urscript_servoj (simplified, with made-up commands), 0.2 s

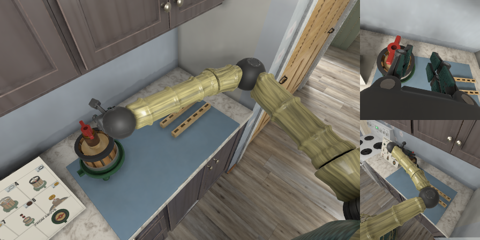R joints 93 26 94 104 43 91 84, 860 17 341, 76 -13 -64, -15 -99 1, 45. Torso joints 772. Base. Camera 336 187 923, 42 -46 -78, -74 -68 0
servoj([1.6178, 0.4513, 1.6398, 1.8197, 0.7529, 1.5922, 1.4712])
rq_move(153)
set_torso([0.772])
set_base([0.000, 0.000, 0.0000])

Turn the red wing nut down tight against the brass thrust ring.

servoj([1.6192, 0.5188, 1.6406, 1.9104, 0.7678, 1.6160, 1.4901])
set_torso([0.771])
set_base([0.000, 0.000, 0.0003])
